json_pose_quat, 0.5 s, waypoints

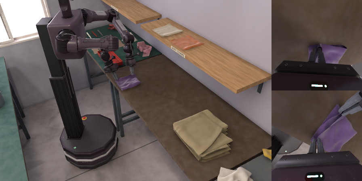R 319 66 28, 33 -9 -94, 91 -24 34, 4. L 446 126 28, 11 -29 -95, 46 -83 31, 7. Base. Camera 646 -1655 1176, -8 80 -59, 100 5 -7
{"right": {"position": [0.319, 0.066, 0.028], "rotation": [0.138, 0.780, 0.601, 0.107], "gripper": 0.004}, "left": {"position": [0.446, 0.126, 0.028], "rotation": [0.155, 0.957, 0.245, 0.016], "gripper": 0.007}, "base": [0.000, 0.000, 0.000]}

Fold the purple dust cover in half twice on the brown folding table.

{"right": {"position": [0.316, 0.066, 0.030], "rotation": [0.138, 0.780, 0.601, 0.106], "gripper": 0.013}, "left": {"position": [0.443, 0.129, 0.030], "rotation": [0.157, 0.957, 0.245, 0.018], "gripper": 0.021}}
